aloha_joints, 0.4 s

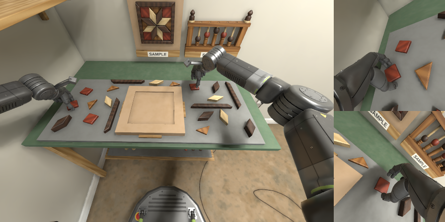R joints 83 25 -79 64 57 -60 36, 688 -153 62, 0 0 -100, 99 11 0, 58, tips 15 10 125, 24 83 126, 6 83 125, -10 40 66, -21 39 59. L joints 100 71 -113 90 56 -54 69, 535 501 33, 0 0 -100, -83 -56 0, 57, tips 15 -11 125, 23 -83 125, 6 -83 125, -9 -40 66, -21 -39 60. Torso joints 255. Base. Head 1 47. Camera 109 3 517, 62 1 -78, 1 -100 0
[1.749, 1.235, -1.969, 1.570, 0.972, -0.939, 1.210, 0.60, 0.015, -0.011, 0.125, 0.023, -0.083, 0.125, 0.006, -0.083, 0.125, -0.009, -0.040, 0.066, -0.021, -0.039, 0.060, 1.450, 0.444, -1.377, 1.109, 0.999, -1.046, 0.634, 0.60, 0.015, 0.010, 0.125, 0.024, 0.083, 0.126, 0.006, 0.083, 0.125, -0.010, 0.040, 0.066, -0.021, 0.039, 0.059, 0.255, 0.000, 0.000, 0.000, 0.013, 0.824]

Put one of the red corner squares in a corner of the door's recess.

[1.737, 1.235, -1.960, 1.568, 0.968, -0.936, 1.212, 0.51, 0.015, -0.016, 0.125, 0.023, -0.078, 0.125, 0.006, -0.078, 0.125, -0.009, -0.040, 0.066, -0.021, -0.039, 0.060, 1.449, 0.444, -1.377, 1.108, 0.999, -1.045, 0.634, 0.60, 0.015, 0.010, 0.125, 0.024, 0.083, 0.126, 0.006, 0.083, 0.124, -0.009, 0.040, 0.066, -0.021, 0.039, 0.059, 0.255, 0.000, 0.000, 0.000, 0.013, 0.823]
